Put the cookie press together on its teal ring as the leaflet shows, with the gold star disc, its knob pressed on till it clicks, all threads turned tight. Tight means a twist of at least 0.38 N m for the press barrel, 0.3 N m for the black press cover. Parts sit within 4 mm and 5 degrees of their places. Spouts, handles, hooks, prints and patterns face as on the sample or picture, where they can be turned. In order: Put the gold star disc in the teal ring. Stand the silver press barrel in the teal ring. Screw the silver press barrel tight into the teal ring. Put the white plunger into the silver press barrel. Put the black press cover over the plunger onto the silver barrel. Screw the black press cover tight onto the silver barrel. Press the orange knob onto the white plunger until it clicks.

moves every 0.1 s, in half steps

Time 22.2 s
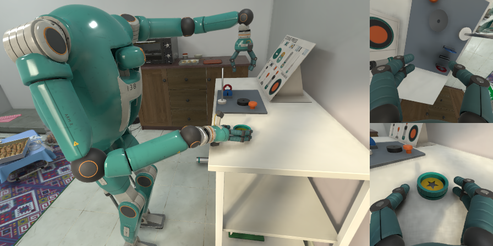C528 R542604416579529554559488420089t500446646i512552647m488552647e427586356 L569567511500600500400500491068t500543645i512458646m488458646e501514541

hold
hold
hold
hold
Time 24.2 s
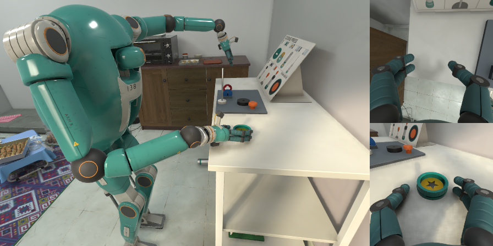C528 R542604416579529554559488420089t500446646i512552647m488552647e427586356 L568572584537591517494521402068t500543645i512458646m488458646e473509569

L487526601491446476500
L487526601491446476500
L487528601490448474500
L487528593491454476500
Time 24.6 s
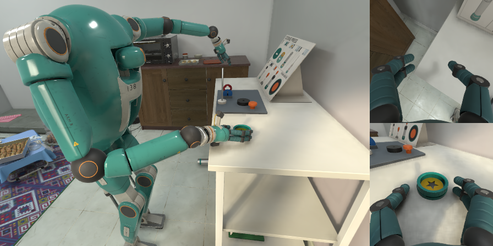C528 R542604416579529554559488420089t500446646i512552647m488552647e427586356 L565578607545585528537511408068t500543645i512458646m488458646e469512571

L488522582493460477500
L491516562495468483500
L495512542495478488500
L499506520497490494500
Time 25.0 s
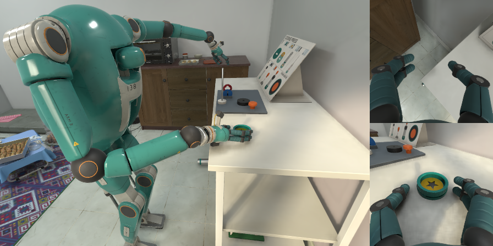C528 R542604416579529554559488420089t500446646i512552647m488552647e427586356 L563582621548580535559500419068t500543645i512458646m488458646e469516570

L500502506
hold
hold
R486490491 L483504505503502503500
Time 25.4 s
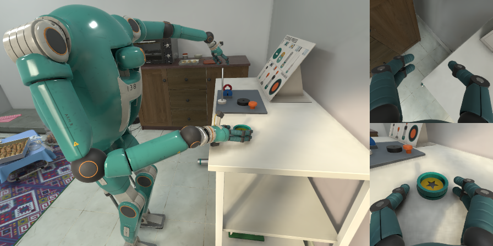C528 R542604416579529554559488420089t500446646i512552647m488552647e427586356 L563582622548580535560500420068t500543645i512458646m488458646e469517570

R471480480 L463508512505504506500
R459472470 L441514521507506510500
R451466464 L424522526508508512500
R447468459500502503500 L417532527508510515500
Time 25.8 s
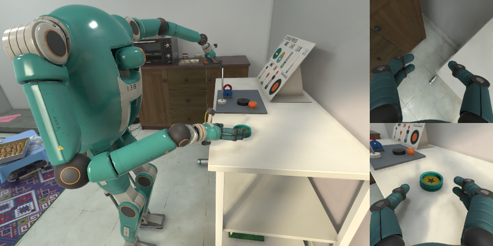C528 R532597409579529554559488420089t500446646i512552647m488552647e419587351 L548586627544582538555509417068t500543645i512458646m488458646e461512574

R443476455500506503500 L412542526508510517500e467468511
R439486445500512506500 L414556519508510517500
R434496436498516507500 L419564512506510516500t500504500i500496500m500496500
R428506430498520510500 L425572492508512517500
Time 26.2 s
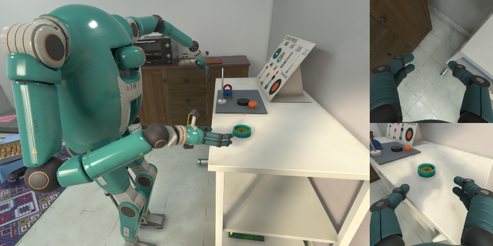C528 R518595396582534546551490415089t500446646i512552647m488552647e402586349 L529599630536585539546520414071t500545645i512457647m488456646e455507576

R430508426498522510500 L433568471506512519500
R428510425498522510500 L444562445506512519500
R428512425498524510500 L457554423505512517500
R428512425499524511500 L463548412504512516500
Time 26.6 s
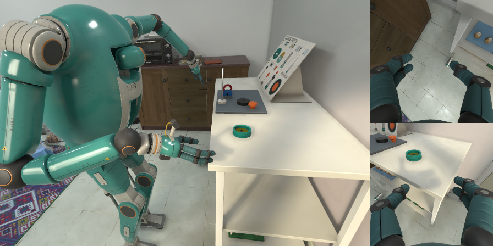C528 R502597379586541530536492407089t500446646i512552647m488552647e381583350 L518612617529587540535529411075t500547645i512454646m488454646e453506577

R430512426501524510500 L466546409504512516500
R430512426501524510500 L467544408502512517500
R428512425501524510500 L469544409501512516500
R427510426501524510500 L470544408501512516500
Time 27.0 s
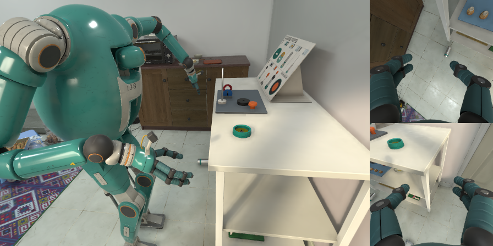C528 R486600362587548515519495402089t500446646i512552647m488552647e363576353 L510622597522590539522534409076t500547645i512454646m488454646e452509577

R428510427502524511500 L469546409501512516500
R430510426502524511500 L469544409499512514500
R430512426501524510500 L469544409499512514500
R428512425502524511500e447454507 L469544409499512514500e512546492
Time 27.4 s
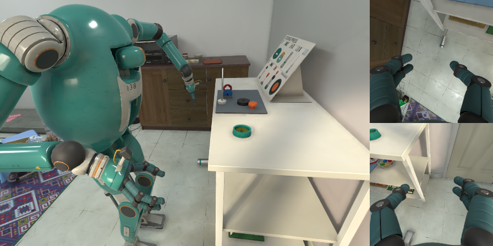C528 R470602345584555500502498400089t500446646i512552647m488552647e349567357 L503632576515592537510536407076t500547645i512454646m488454646e453518577

R430512426502524511500 L466546409498512513500
R437510431502522509500 L469544409498514513500
R443510441504520507500 L466546409497514514500
R457506456503514506500 L469544409497514514500
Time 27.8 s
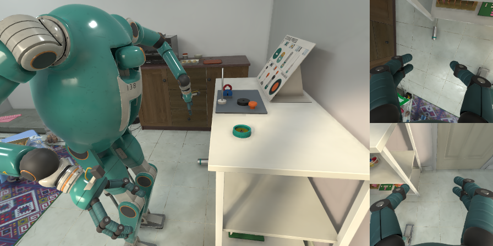C528 R457604331579560489486500401089t500446646i512552647m488552647e341558358 L496641556510594534497534406076t500547645i512454646m488454646e455530574

R472504469501510504500 L470544411497512511500
R488502484 L471540418495512510500e512558475
R496502496 L472536428497510508500e512548475
L480528445498508507500
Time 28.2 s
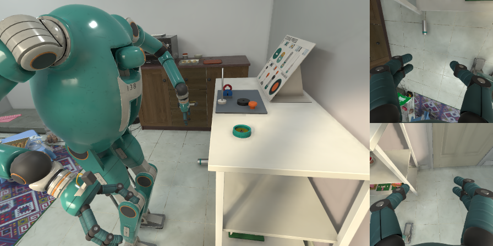C528 R454604327578561487483500401089t500446646i512552647m488552647e339555358 L490650538506595531486532406076t500547645i512454646m488454646e458543569

L489518464498506504500
L492510483
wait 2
L500500500
hold
